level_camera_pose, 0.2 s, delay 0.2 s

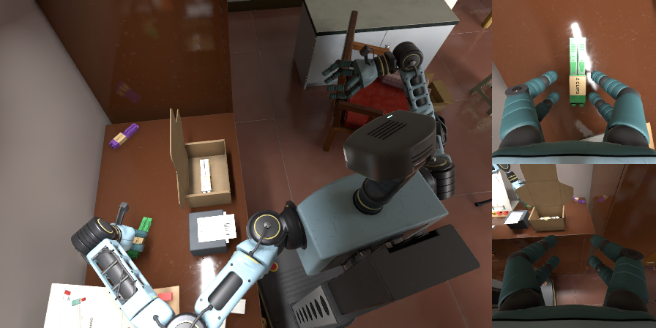R 260 682 683, -91 41 -8, -8 2 100, 46, tips 19 -31 131, 19 31 131, -19 31 131, -19 -31 131. L -338 889 265, 3 96 28, 97 3 -22, 46, tips 19 31 131, 19 -31 131, -19 -31 131, -19 31 131. Base. Camera 944, 0 86 50, 100 0 0
R565671421409541492492502600046t500500500i500500500m500500500r500500500 L415722316503596528597503478046t500500500i500500500m500500500r500500500 B500500500

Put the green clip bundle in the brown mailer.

R565671421409541492492502600047i500501500m500501500r500499500 L416729318503596527598503480046i500499500
